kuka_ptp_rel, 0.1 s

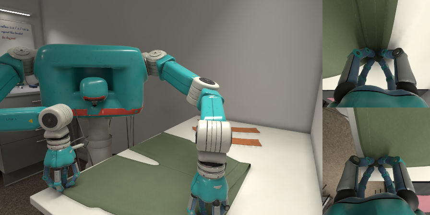R joints 56 24 -66 99 59 -94 77, 387 -63 812, 1 0 -100, 100 3 1, 17, tips 0 -15 121, 14 0 120, 0 15 121, -16 0 121. L joints 63 37 -59 50 73 -80 -67, 591 314 812, 1 0 -100, -2 100 0, 18, tips 0 16 121, 13 0 120, 0 -15 121, -14 0 121. Torso joints 452. Base. Camera 977 125 1177, -96 18 -21, 18 98 2

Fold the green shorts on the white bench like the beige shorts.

R: GRIP(0.0)
R: SET_thumb({thumb_x 0.0, thumb_y 5.5, thumb_z -3.6})
R: SET_index({index_x -7.1, index_y 0.0, index_z -6.0})
R: SET_middle({middle_x 0.0, middle_y -7.0, middle_z -5.6})
R: SET_ring({ring_x 7.0, ring_y 0.0, ring_z -5.5})
L: GRIP(0.0)
L: SET_thumb({thumb_x 0.0, thumb_y -3.8, thumb_z -2.0})
L: SET_index({index_x -4.8, index_y 0.0, index_z -3.5})
L: SET_middle({middle_x 0.0, middle_y 4.8, middle_z -3.4})
L: SET_ring({ring_x 4.8, ring_y 0.0, ring_z -2.8})
